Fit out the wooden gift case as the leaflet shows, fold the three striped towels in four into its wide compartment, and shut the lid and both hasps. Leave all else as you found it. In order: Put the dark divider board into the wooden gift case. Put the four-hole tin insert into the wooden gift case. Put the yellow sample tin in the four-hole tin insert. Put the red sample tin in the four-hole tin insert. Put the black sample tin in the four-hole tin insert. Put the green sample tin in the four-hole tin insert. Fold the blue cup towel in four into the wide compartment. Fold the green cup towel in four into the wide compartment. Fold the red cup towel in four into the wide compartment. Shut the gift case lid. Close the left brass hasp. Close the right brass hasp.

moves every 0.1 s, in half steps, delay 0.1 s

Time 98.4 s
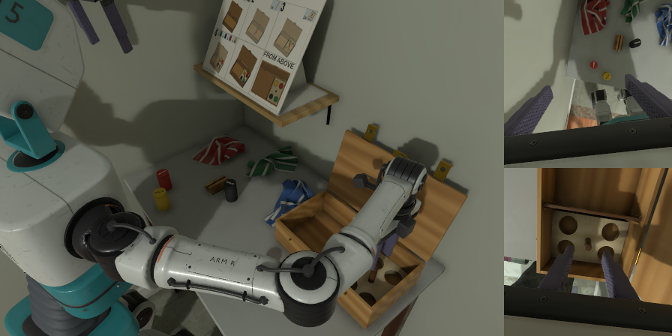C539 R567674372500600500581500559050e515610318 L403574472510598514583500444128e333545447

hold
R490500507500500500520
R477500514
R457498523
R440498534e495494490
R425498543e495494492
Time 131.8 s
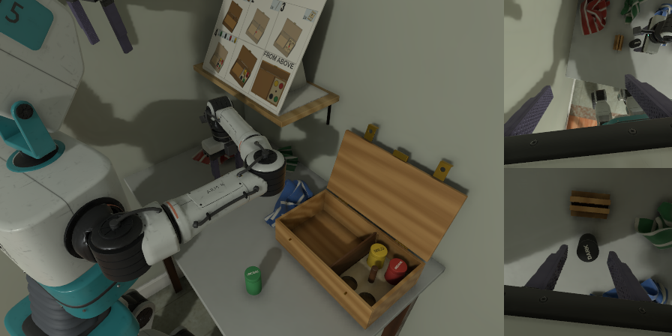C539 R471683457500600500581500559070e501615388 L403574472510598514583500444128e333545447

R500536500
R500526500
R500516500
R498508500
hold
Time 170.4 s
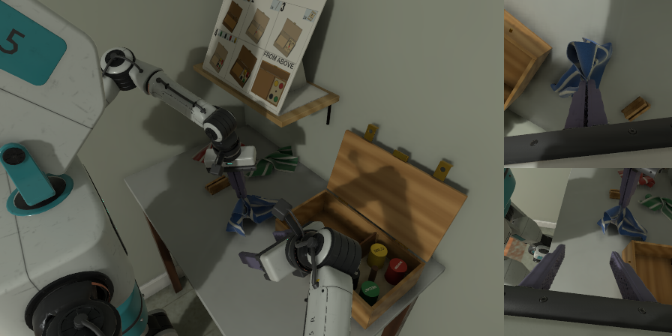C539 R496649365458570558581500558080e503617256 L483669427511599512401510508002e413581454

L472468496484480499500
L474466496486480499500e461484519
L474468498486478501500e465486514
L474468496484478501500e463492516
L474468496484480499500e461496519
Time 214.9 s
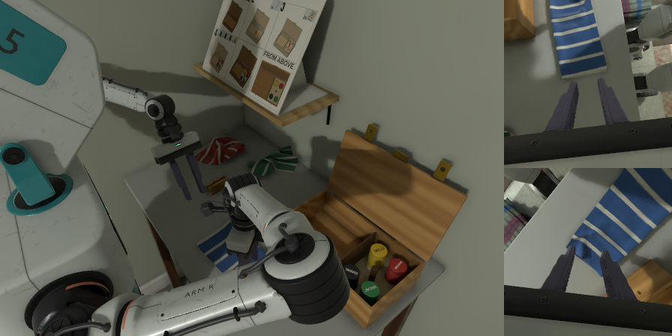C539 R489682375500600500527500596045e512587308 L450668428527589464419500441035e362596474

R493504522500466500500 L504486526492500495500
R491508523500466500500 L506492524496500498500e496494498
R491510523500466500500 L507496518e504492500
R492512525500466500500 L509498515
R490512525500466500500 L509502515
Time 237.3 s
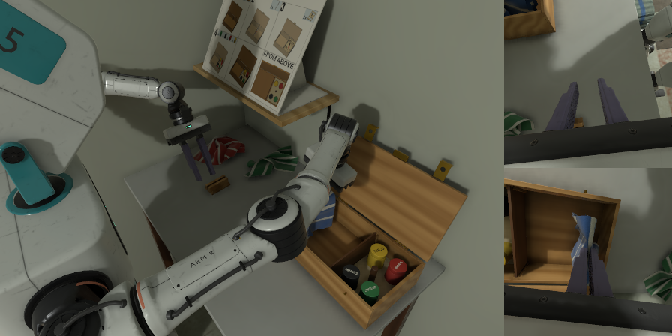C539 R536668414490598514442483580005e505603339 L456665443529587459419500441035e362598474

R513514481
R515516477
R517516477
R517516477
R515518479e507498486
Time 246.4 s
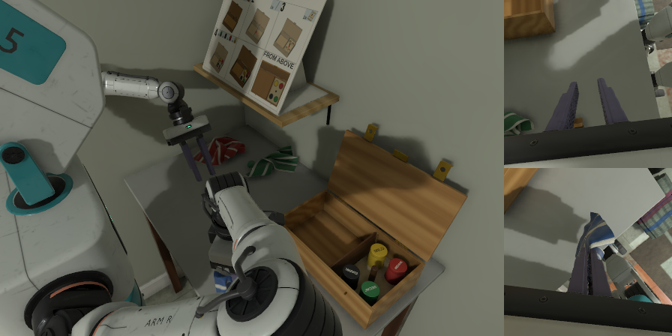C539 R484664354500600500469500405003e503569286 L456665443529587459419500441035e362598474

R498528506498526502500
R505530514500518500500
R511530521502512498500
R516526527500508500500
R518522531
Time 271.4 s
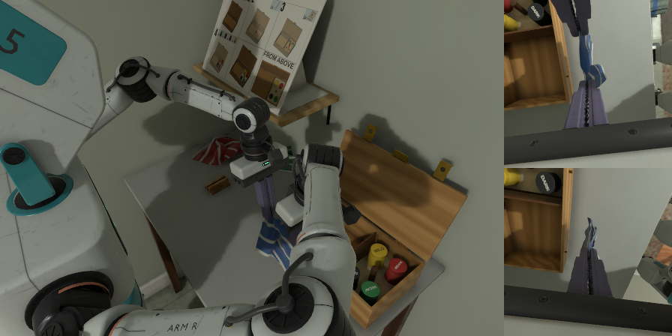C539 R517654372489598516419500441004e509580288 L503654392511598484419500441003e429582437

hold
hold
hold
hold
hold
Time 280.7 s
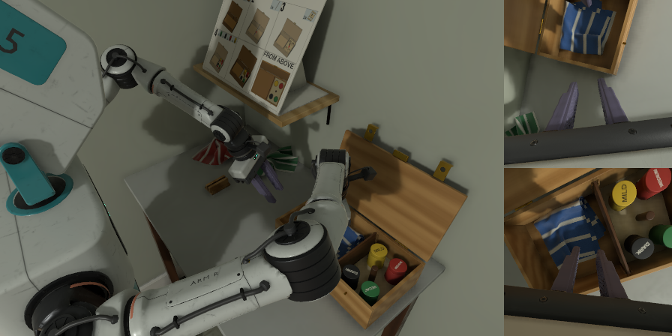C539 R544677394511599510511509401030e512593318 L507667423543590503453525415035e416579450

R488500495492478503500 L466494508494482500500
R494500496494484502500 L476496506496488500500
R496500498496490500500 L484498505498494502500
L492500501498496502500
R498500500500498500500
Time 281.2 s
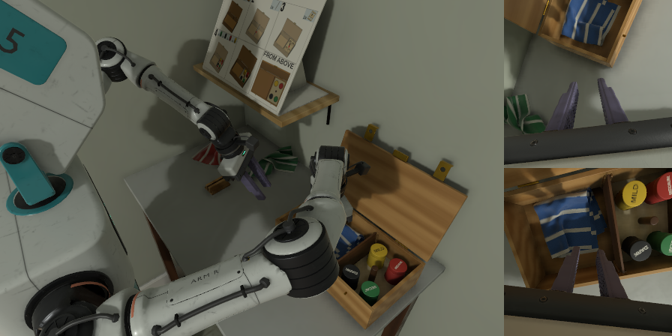C539 R541677393509599506527504404030e512593320 L500666425542591505463522409035e410575453

R500500500 L500498500
hold
hold
hold
R504506500498498500470
R510512499496492498500
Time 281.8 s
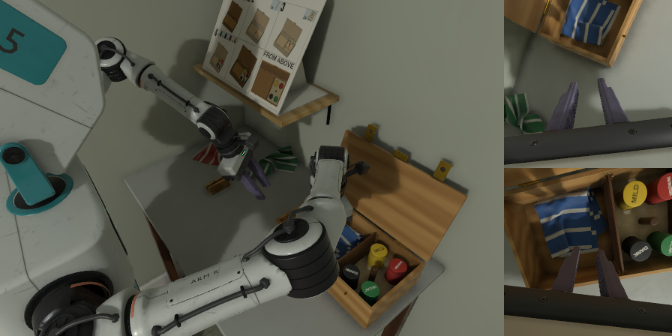C539 R541677393509599507528504404030e512593320 L500665425542591504464521409035e410575453

R518520499494486496500
R526526496492480495500
R532534496490476495500
R536538498490472495500
R536540498490474495500
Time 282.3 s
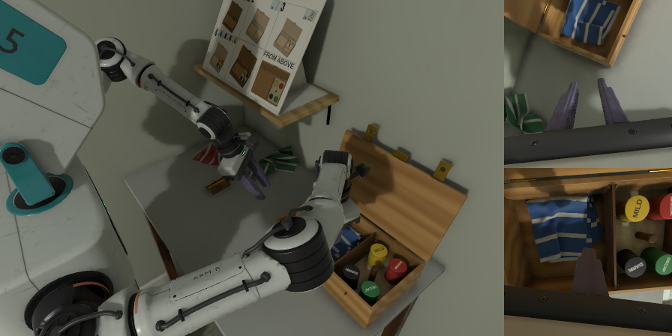C539 R547683393511599501542496409000e511598325 L500665425542591504464521409035e410575453

R532540498492478495500
R526536498494484494500
R520534497496490496500
R512530497
R508526497500498498500
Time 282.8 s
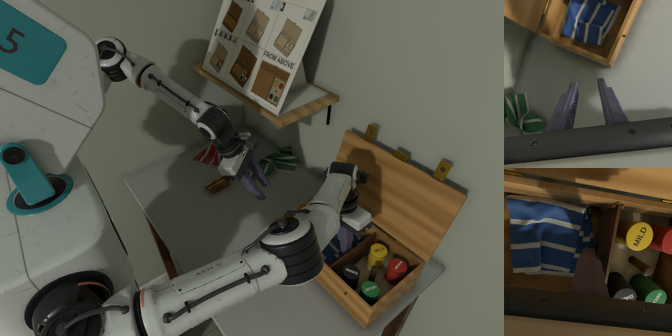C539 R555693392515599496558488419000e510607332 L500665425542591504464521409035e410575453

R504522500
R502520500
R502516500
R502510500
R500506500
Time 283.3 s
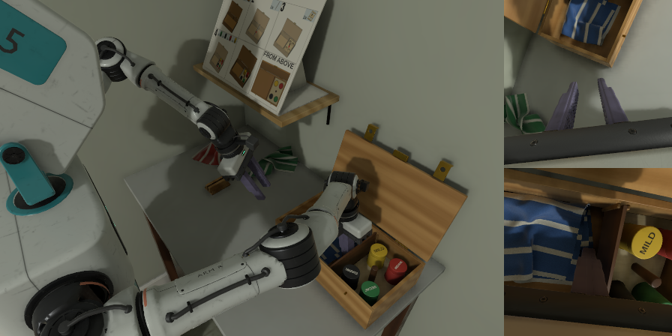C539 R556699392516599496558487420000e509611333 L500665425542591504464521409035e410575453

hold
hold
R498506500
R496506498
R492504497
R489504493
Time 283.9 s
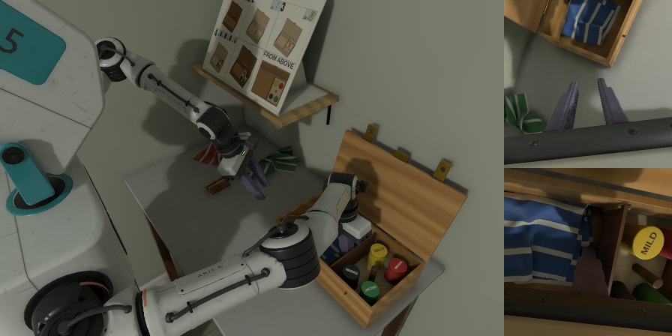C539 R556700392516599496558487420000e509611332 L500665425542591504464521409035e410575453

R485506491
R483506491
R483506489
R483506489
R483506489e503488492
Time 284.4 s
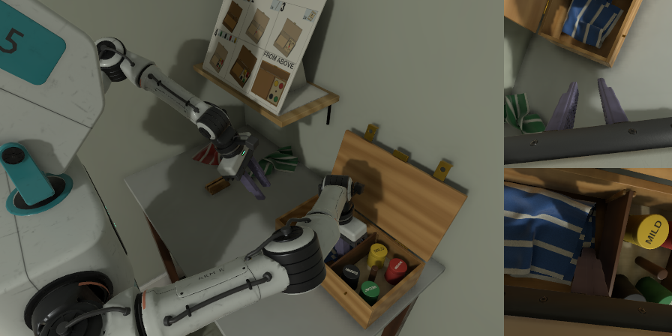C539 R552700390516599496558488420000e511608329 L500665425542591504464521409035e410575453

R483506489
R483506491
R483506489 L500502500
R485506491
R487506491
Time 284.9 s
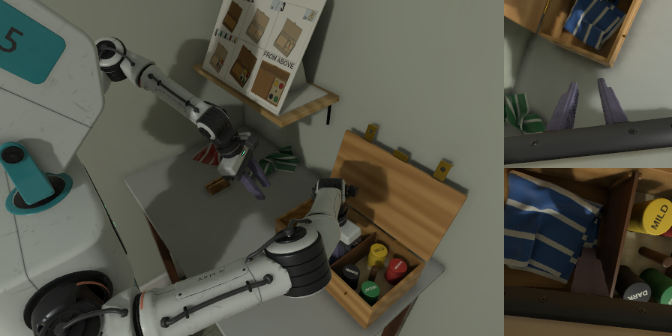C539 R548700388516599496558488420000e512605326 L500665425542591504464521409035e410575453

R489506493
hold
R496506496
hold
hold
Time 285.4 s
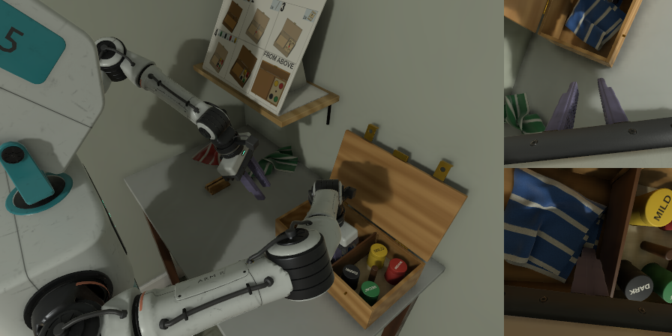C539 R547700387516599496558488420000e512604324 L500665425542591504464521409035e410575453

hold
R496502498
R496498498
R496492500
R494484502500502502526
R488480503502504504500
R484480505503504508500
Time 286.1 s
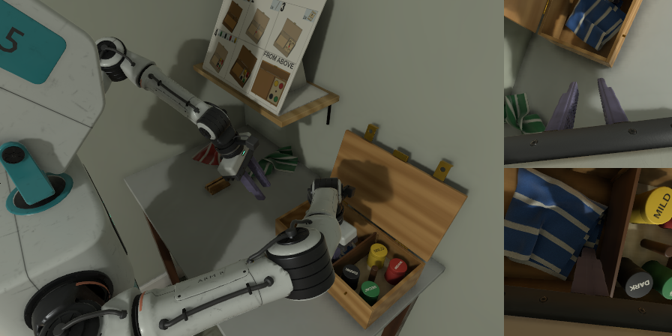C539 R546698387515599496558488419000e512603324 L500665425542591504464521409035e410575453

R478486507501506514500
R472490508501510516500
R468494508503512518500
R468494508503512518500
R473498510503510516500
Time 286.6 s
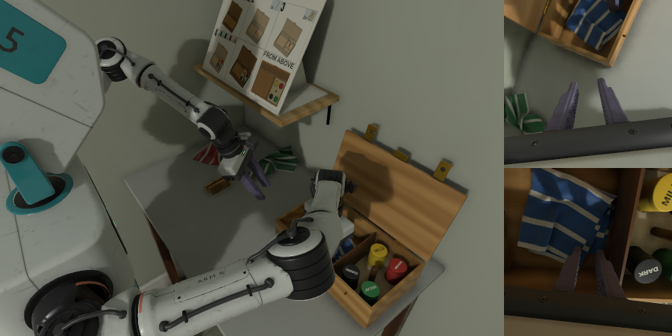C539 R539694389503600497552496415026e512603323 L500665425542591504464521409035e410575453

R474502508503508514500
R478508505501506510500
R484510505
R490510505
R494508502
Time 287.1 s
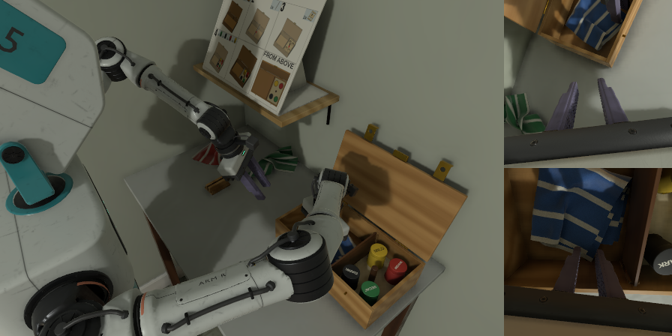C539 R533695390492600499546503411026e512605324 L500665425542591504464521409035e410575453

hold
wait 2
R500500500
R500502500
R500506500
R500510500
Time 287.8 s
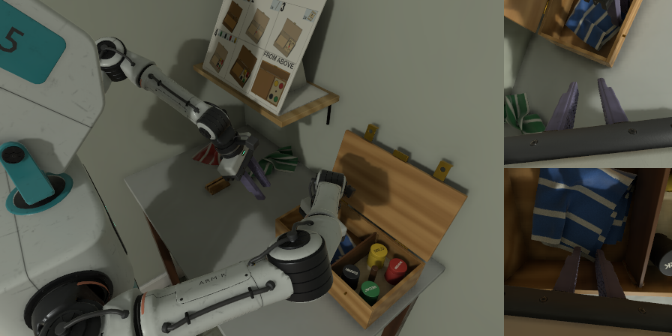C539 R532696391492600499547503412026e512605324 L500665425542591504464521409035e410575453

R500512500
R498514498
R498512498
R500510500
R500506500502500502500
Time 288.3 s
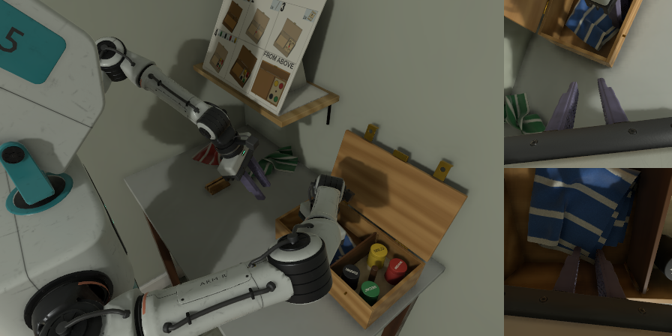C539 R532700391492600499547503412026e512607325 L500665425542591504464521409035e410575453

R500504500
R500504500500500500500
hold
hold
R500504500500500500494
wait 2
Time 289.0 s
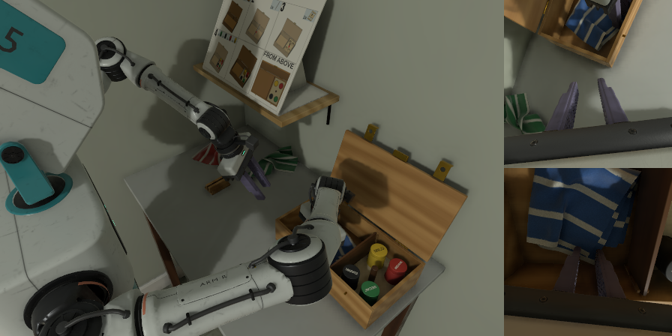C539 R532700391492600499547503412026e512608325 L500665425542591504464521409035e410575453

hold
hold
hold
R500504500500500500494
hold
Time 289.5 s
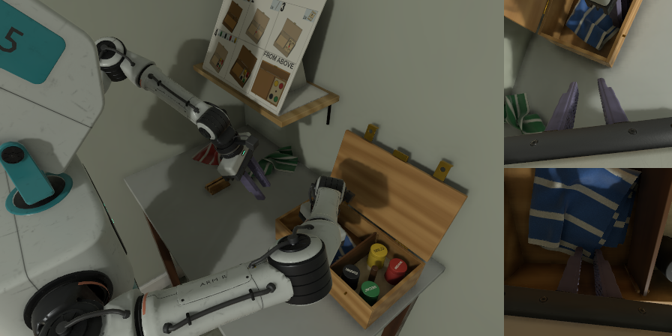C539 R532700391492600500547503412014e512608325 L500665425542591504464521409035e410575453

hold
hold
R500502498500500500496
hold
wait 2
R500504500498500502497
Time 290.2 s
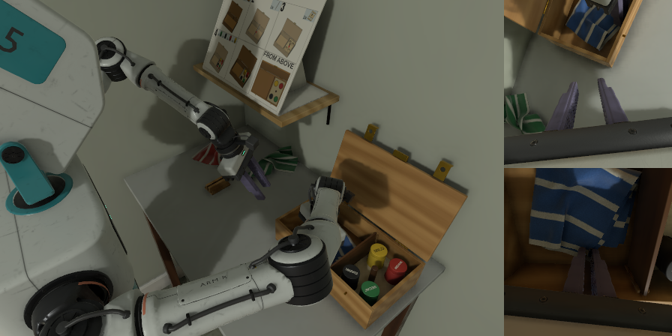C539 R532700391492600500547504412010e513608324 L500665425542591504464521409035e410575453

hold
R500502500500500500500
hold
R500504500500500500495
hold
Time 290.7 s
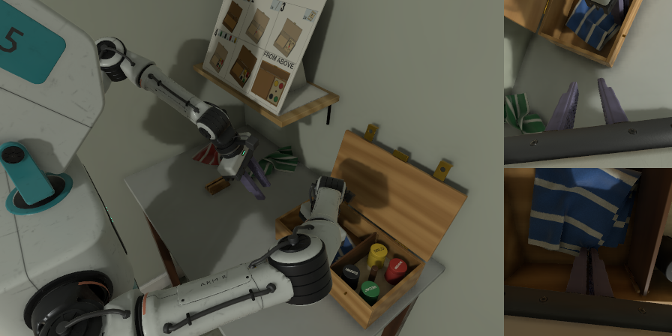C539 R532700391492600500547504412005e512608325 L500665425542591504464521409035e410575453

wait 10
R500500500
R500496500500498498500
R502490502500496498500
R504484504500496498500
R504480504500494498500
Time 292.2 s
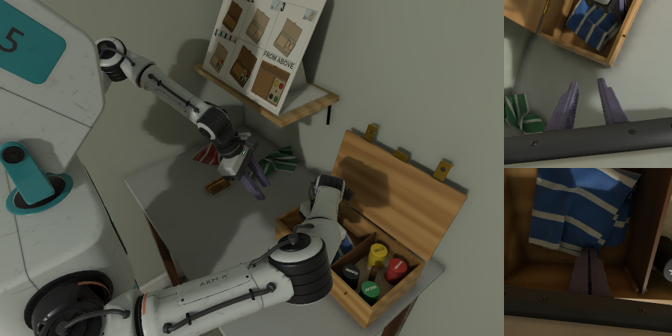C539 R532699391493600499548503412002e512607324 L500665425542591504464521409035e410575453

R504478502498492496500
R504476504498494496500
R504476504500494496500
R504478504500494498500
R504482502500494498500
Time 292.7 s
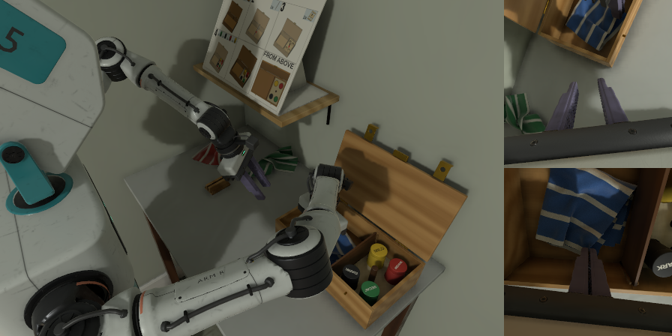C539 R533692392496600498553501415002e512604325 L500665425542591504464521409035e410575453

R502488502
R502492502500498498500
hold
hold
hold
R498504498
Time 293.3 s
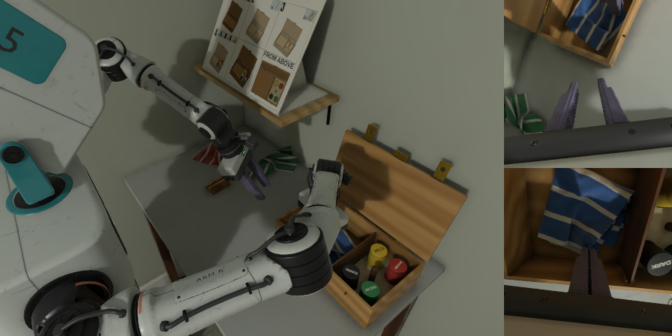C539 R534690392497600498555500417002e512602325 L500665425542591504464521409035e410575453

R498506496500504500500
R498510494500508500500
R498514494500510500500
R497518492498512500500
R495520492498512500500
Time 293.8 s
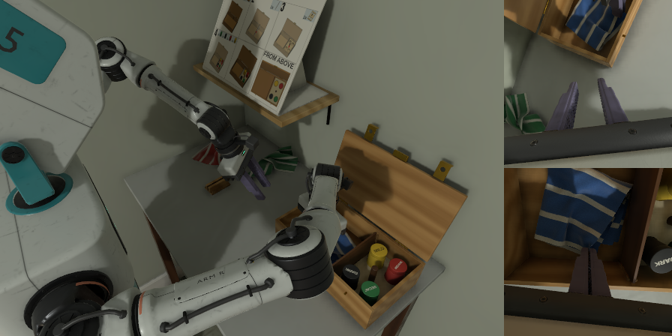C539 R533692391497600498550500413002e512603324 L500665425542591504464521409035e410575453

R496522494500510500500
R496520494500508500500
R498518494e500502500
R498516496
R498512498
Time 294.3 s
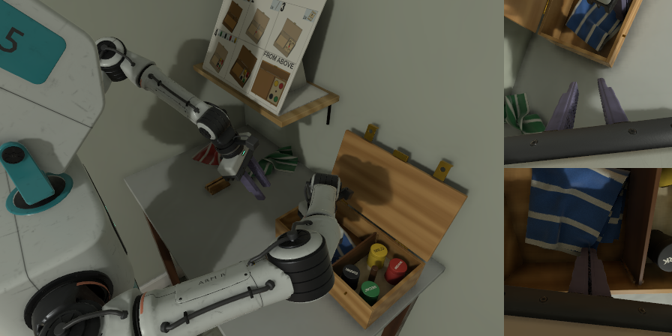C539 R532698389497600498544499410002e512604324 L500666425542591504464521409035e410575453

R498508498
hold
R500502500
hold
R500500500
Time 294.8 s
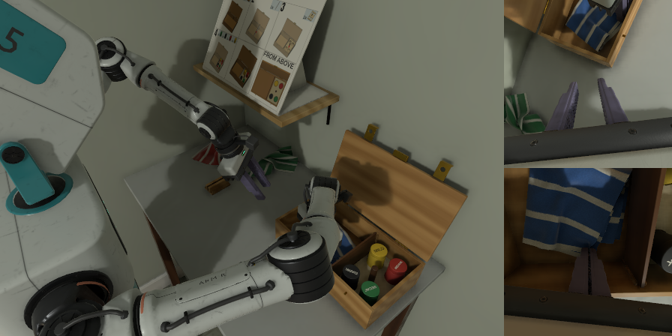C539 R532699389497600498544499410002e513605324 L500665425542591504464521409035e410575453

R500500500500500500516
hold
hold
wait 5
R500498498500500500503
R502498496
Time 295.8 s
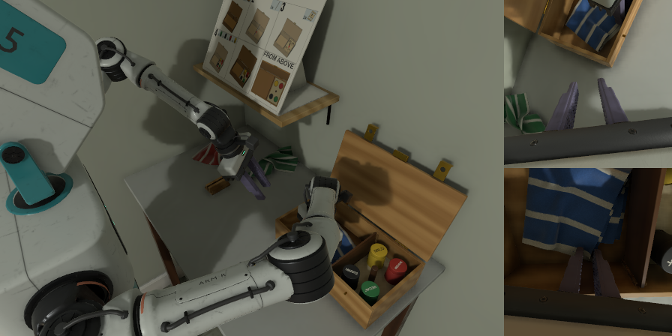C539 R532700389497600498544499410018e513605324 L500665425542591504464521409035e410575453

R506496494
R506494494500500500504
R504492496
R502490498
R500486502
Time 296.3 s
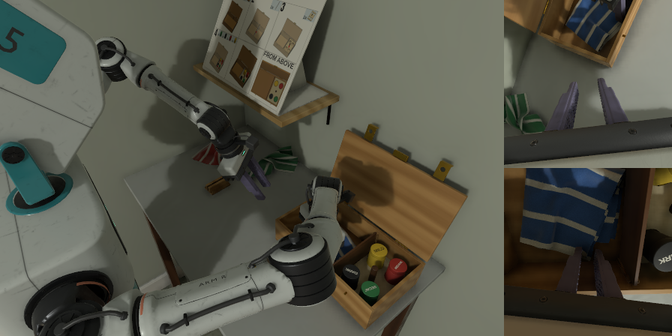C539 R533698388497600498544499410022e513604322 L500665425542591504464521409035e410575453

R498486506
R495490512
R493492514
R493496513
R495498510
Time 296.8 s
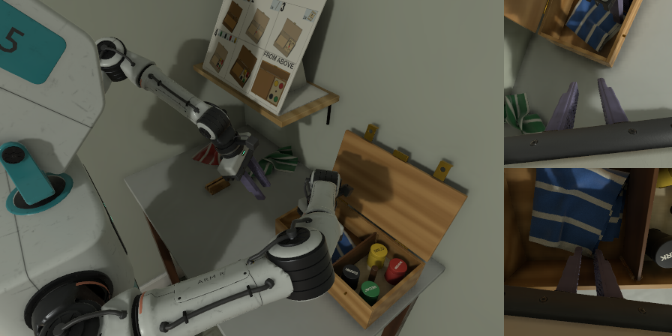C539 R532695390497600498544499410022e512603324 L500665425542591504464521409035e410575453

R495500508
R496500506
hold
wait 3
R500502500
R500504500
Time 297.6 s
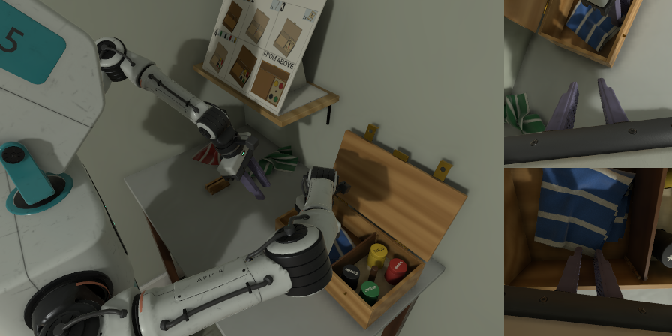C539 R531695392497600498544499410022e512603325 L500665425542591504464521409035e410575453

R500508500502500498500
R500512500
R500516498
R498518498502500498500
R498516500
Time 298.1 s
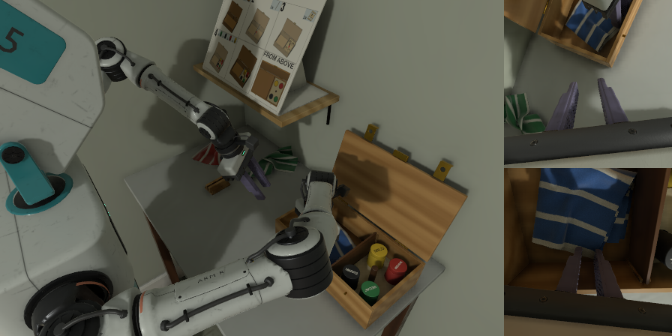C539 R531698392498600499544500410022e512604325 L500665425542591504464521409035e410575453

R500512500
R500510500
R500506500
hold
hold
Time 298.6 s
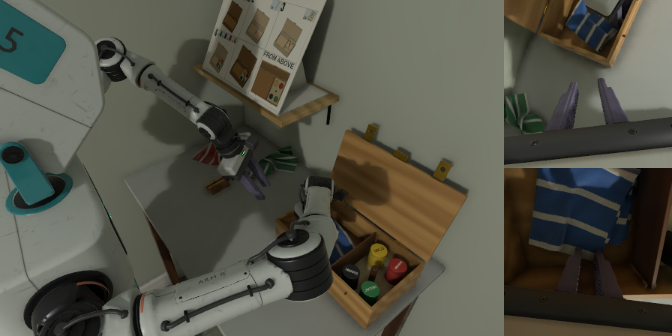C539 R531700392499600500544500410022e512605325 L500665425542591504464521409035e410575453

R500504500500500500495
hold
hold
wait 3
R500504500500500500496
hold
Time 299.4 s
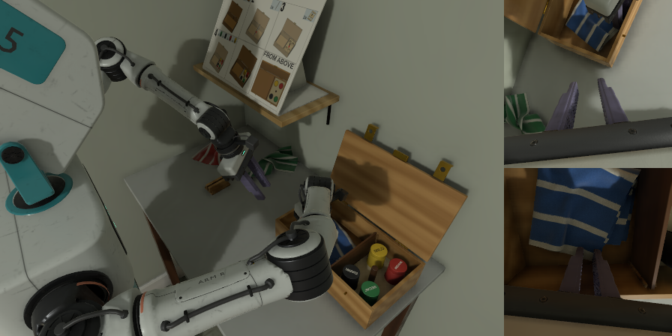C539 R531700392499600500544500410017e512605325 L500665425542591504464521409035e410575453

hold
hold
R498504500500500500496
hold
hold
hold
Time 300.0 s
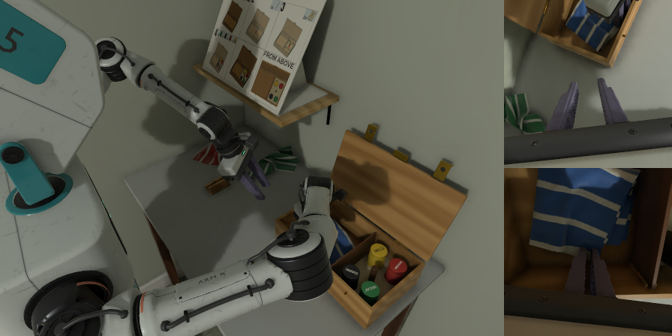C539 R531700392500600500544500410009e512605325 L500665425542591504464521409035e410575453

R500504500500500502497
hold
R500504498500500500505
hold
hold
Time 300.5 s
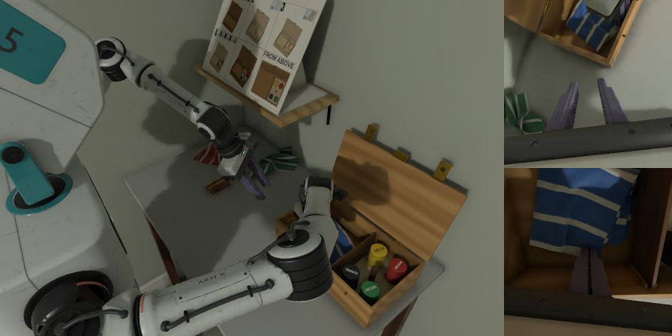C539 R531700392500600500544500410002e512605324 L500665425542591504464521409035e410575453

R500504500500500500495
hold
hold
hold
hold
hold
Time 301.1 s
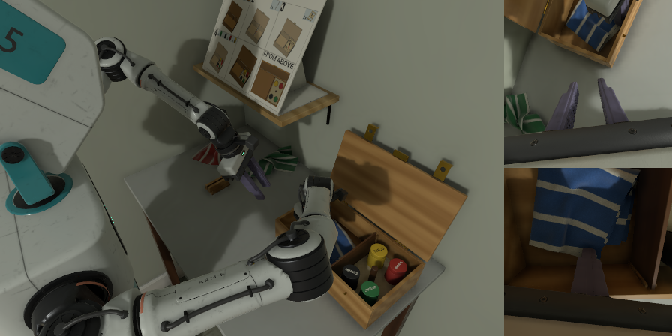C539 R531700392500600500544500410000e512605324 L500665425542591504464521409035e410575453

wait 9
R500502500
R500498500500498502500
R502490502500496502500
R504484502500494500500
R504476504500492500500
R504474504498490500500
R506474504500490500500
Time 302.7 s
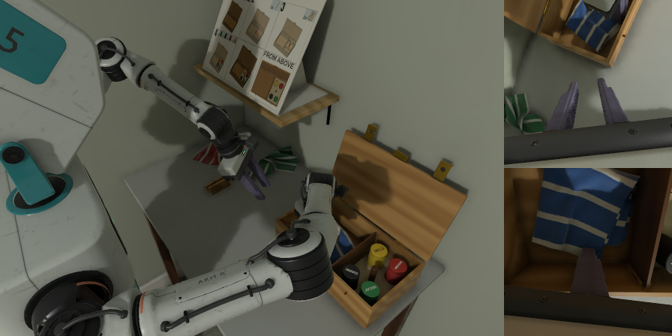C539 R531697392499600500548500412000e512604324 L500665425542591504464521409035e410575453

R504476504500492500500
R504478502500492500500
R504480504500494502500
R504486502500496502500
R502492502500496500500
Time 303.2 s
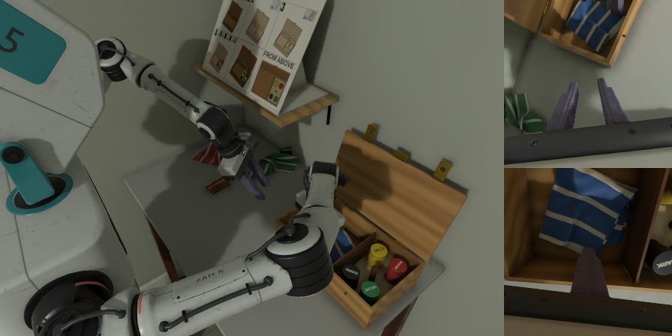C539 R533690393498600500554500416000e512601325 L500665425542591504464521409035e410575453

R500496500
hold
hold
hold
R500502500500502500540
R498506500500502500540
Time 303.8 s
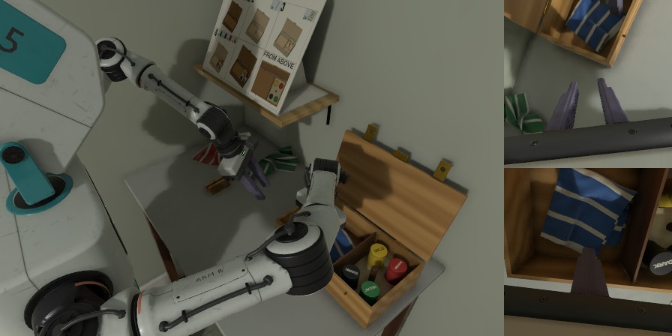C539 R533689393499600500556500417000e512601325 L500665425542591504464521409035e410575453

R496510500500504500540
R492512501500506500536
R492516501500508500500
R492518501500508498500
R492518501500508498500
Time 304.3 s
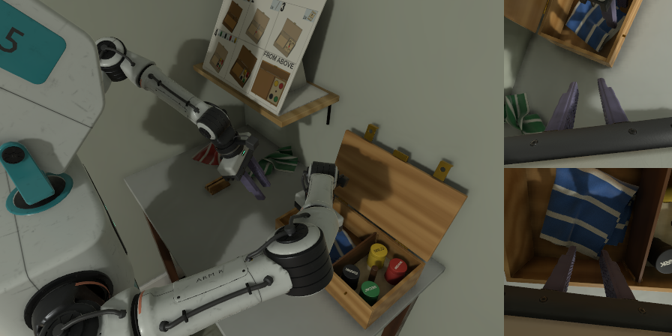C539 R532692393499600500552500414042e512602325 L500665425542591504464521409035e410575453

R492514501500508500500
R494510500
R498506500500502500500
R500502500
hold
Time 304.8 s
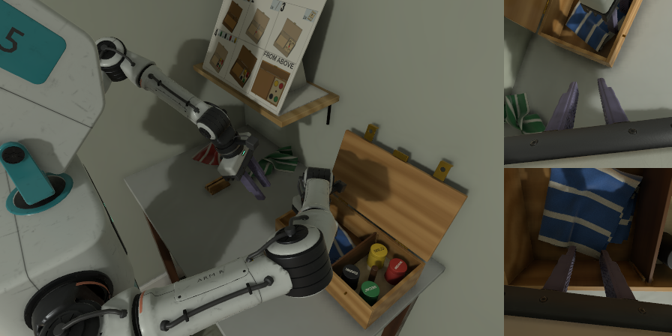C539 R530695393499600500547500412042e512603325 L500665425542591504464521409035e410575453

hold
R500502500
R500504500
R500508500
R500510500498500502500
R498514500
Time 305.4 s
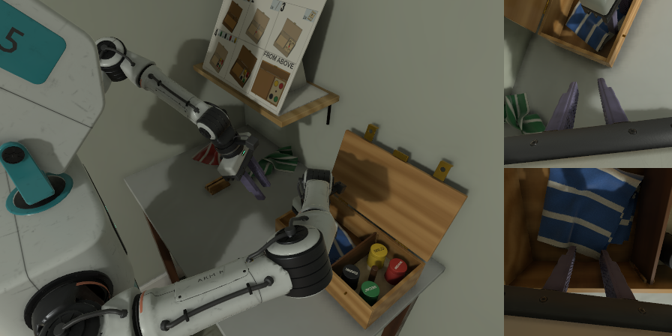C539 R530697393499600499547500412042e512604325 L500665425542591504464521409035e410575453

R498516500498498502500
R500514498498498502500
R500512500
R500508500
R500506500
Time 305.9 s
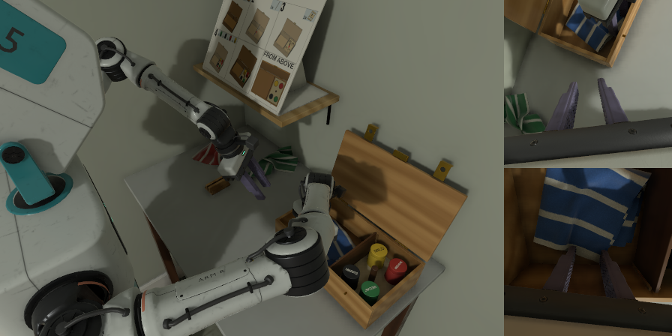C539 R530700393497600498548499412042e511606327 L500665425542591504464521409035e410575453

R500506500498498502500
hold
R500506500500500500500
hold
hold
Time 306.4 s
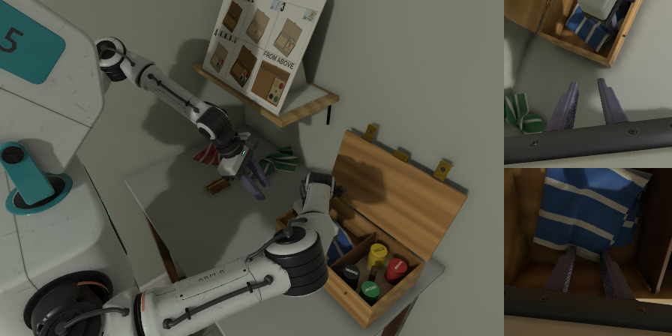C539 R530700393497600498548500412042e511607327 L500665425542591504464521409035e410575453

R500506500500500500494
hold
hold
hold
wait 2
R500506498498500500496
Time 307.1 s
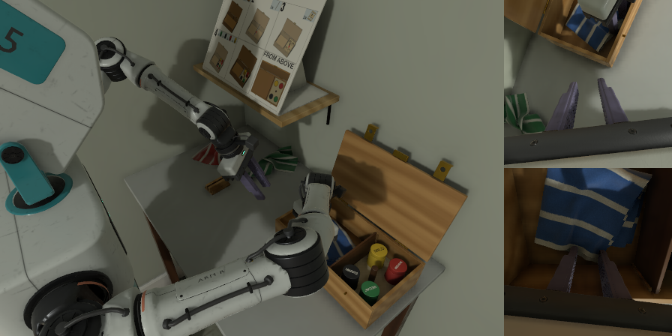C539 R530700393497600498548500412036e511607327 L500665425542591504464521409035e410575453

hold
hold
R500506498500500500495
hold
hold
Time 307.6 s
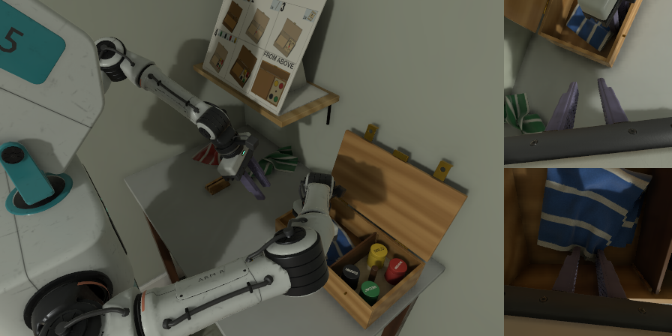C539 R530700393497600498548500412028e511607327 L500665425542591504464521409035e410575453

R500506498498500502495
hold
hold
hold
R498506498500500500495
